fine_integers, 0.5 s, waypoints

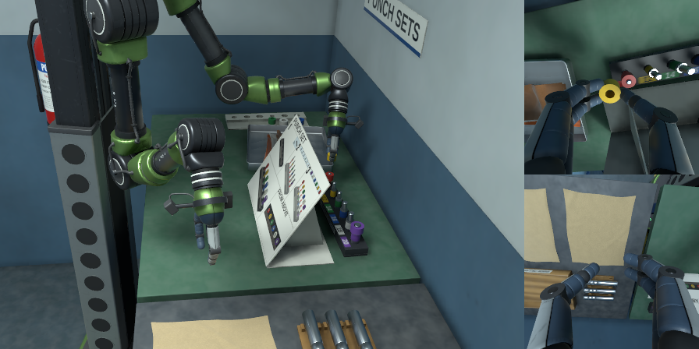R 307 -478 1098, 0 0 -100, -37 93 0, 34, tips 0 -26 146, 12 25 147, -12 25 147. L 594 217 961, -1 0 -100, -4 -100 0, 21, tips 0 19 145, 12 -19 147, -12 -19 146. Base. Camera 453 -1310 1798, -5 85 -52, 100 8 4
30684,-47812,109792,5945,-30815,34,3402,0,-2600,14554,1152,2498,14655,-1151,2527,14652,59389,21689,96083,-31379,568,92,2090,0,1896,14523,1152,-1935,14685,-1151,-1873,14621,0,0,0

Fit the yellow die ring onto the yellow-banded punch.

30677,-47813,109795,5945,-30815,37,3433,0,-2618,14580,1152,2532,14678,-1151,2556,14672,60019,14386,94998,-31229,3295,88,597,0,759,14129,1151,-915,14385,-1151,-981,14324,-8,6,0
